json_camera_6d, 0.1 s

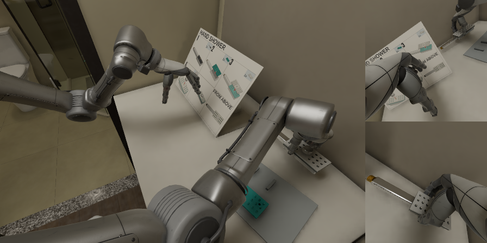R 372 79 590, 2 66 75, 90 -34 27, 52, tips 13 17 134, 26 85 135, 7 85 135, -11 47 60. L -4 -91 647, 16 74 65, -92 35 -17, 104, tips 9 10 133, 25 -112 135, 6 -113 135, -11 -113 131. Base. Camera 565, -5 -71 -71
{"right": {"position": [0.372, 0.079, 0.590], "rotation": [-0.431, -0.671, 0.603, 0.902, -0.337, 0.270], "gripper": 0.052, "thumb": [0.013, 0.017, 0.134], "index": [0.026, 0.085, 0.135], "middle": [0.007, 0.085, 0.135], "ring": [-0.011, 0.047, 0.060]}, "left": {"position": [-0.004, -0.091, 0.647], "rotation": [0.360, 0.574, -0.735, -0.920, 0.352, -0.175], "gripper": 0.104, "thumb": [0.009, 0.010, 0.133], "index": [0.025, -0.112, 0.135], "middle": [0.006, -0.113, 0.135], "ring": [-0.011, -0.113, 0.131]}, "base": [0.000, 0.000, 0.000]}

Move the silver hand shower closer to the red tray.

{"right": {"position": [0.337, 0.088, 0.576], "rotation": [-0.436, -0.670, 0.601, 0.900, -0.339, 0.274], "gripper": 0.037, "thumb": [0.016, 0.053, 0.124], "index": [0.024, 0.066, 0.132], "middle": [0.007, 0.067, 0.130], "ring": [-0.011, 0.047, 0.060]}, "left": {"position": [-0.005, -0.091, 0.647], "rotation": [0.360, 0.574, -0.736, -0.919, 0.353, -0.175], "gripper": 0.104, "thumb": [0.009, 0.010, 0.133], "index": [0.025, -0.112, 0.135], "middle": [0.006, -0.113, 0.135], "ring": [-0.011, -0.113, 0.131]}, "base": [0.000, 0.000, 0.000]}
